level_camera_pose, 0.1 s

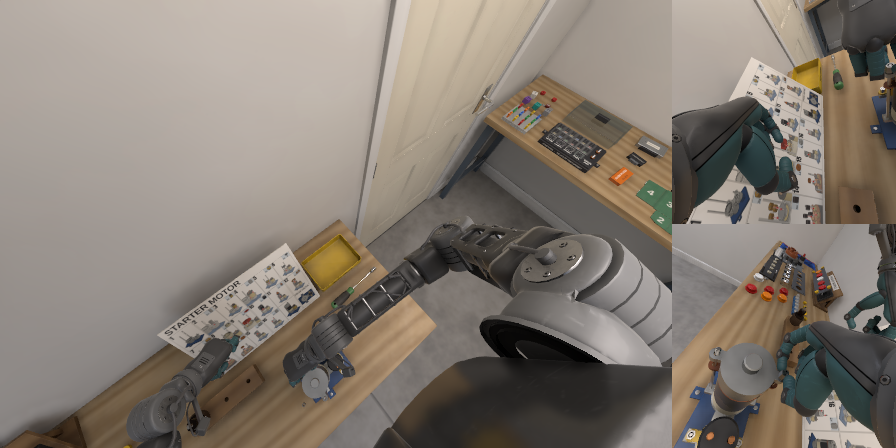R -87 827 -50, 3 100 -6, -88 0 -48, 0, tips 10 39 106, 26 54 109, 6 44 70, -10 41 62. L -287 794 -23, -1 100 0, -36 0 -93, 13, tips 17 -27 106, 18 -67 108, 6 -44 74, -10 -40 66. Base. Camera 1026, 0 90 43, 100 0 0
R478707237503600494412500452000t500500500i500500500m500500500r500500500 L428699244499600500464500407013t500500500i500500500m500500500r500500500 B500500500

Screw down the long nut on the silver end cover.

Rt506505497i497493496 L428699244500600500464500407013r500500499
